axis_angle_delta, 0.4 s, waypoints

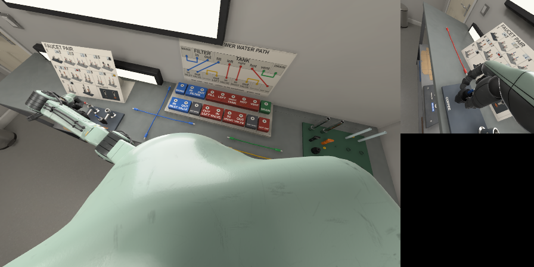R 708 485 991, 0 0 -100, 98 18 0, 6, tips 3 39 150, 36 74 150, 8 54 83, -13 50 74. Base. Camera 86 -20 1641, 38 -14 -91, -34 -94 0

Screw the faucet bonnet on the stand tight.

position: 0.0 0.0 -0.1; gripper: 0.0; thumb: 1.9 1.1 -0.4; index: -1.2 -0.9 -0.4; middle: 0.0 0.0 0.0; ring: 0.0 0.0 0.1
base: 0.0 0.0 0.0
